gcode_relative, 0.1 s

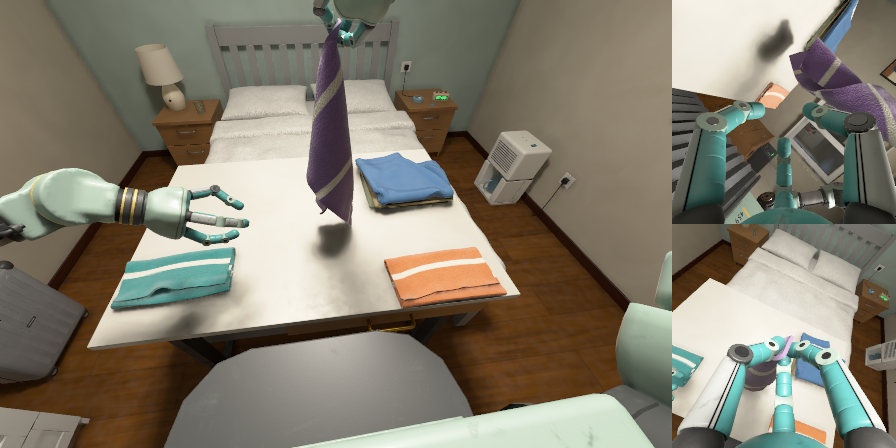R 604 -85 1345, 80 17 -58, 6 -98 -20, 0, tips 0 -7 147, 0 9 144, -7 4 148. L 472 141 1059, 20 -82 -54, 94 0 34, 50, tips 0 33 146, 29 -17 146, -29 -16 146. Base. Head -8 48. Camera 104 -10 1432, 66 -9 -74, -14 -99 0

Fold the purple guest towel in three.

T1 G91 G1 X1.6 Y-0.1 Z0.4 A-1.7 B-2.3 C0.5 S41.8
